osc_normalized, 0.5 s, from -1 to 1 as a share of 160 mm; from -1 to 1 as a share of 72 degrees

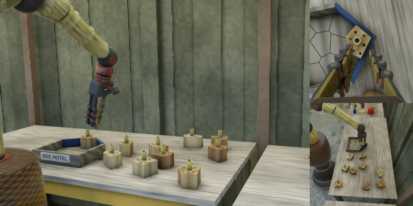R 625 -92 138, 14 31 -94, 93 -36 1, 31. Camera -735 -701 416, 96 24 -15, 24 -97 -3

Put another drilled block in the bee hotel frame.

[-0.104, -0.689, 0.031, 0.004, 0.003, -0.162, 0.53]
